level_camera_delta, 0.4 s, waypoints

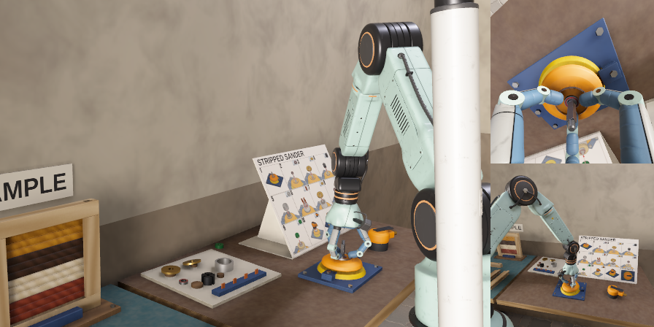R 265 471 1255, 0 100 -1, -99 0 11, 26, tips 0 -23 131, 17 10 129, -17 10 129. Base. Camera 1365, 1 18 98, 100 -3 0

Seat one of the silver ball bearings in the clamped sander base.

R501489499500500500509t500497502i504503502m496502503 B500500500
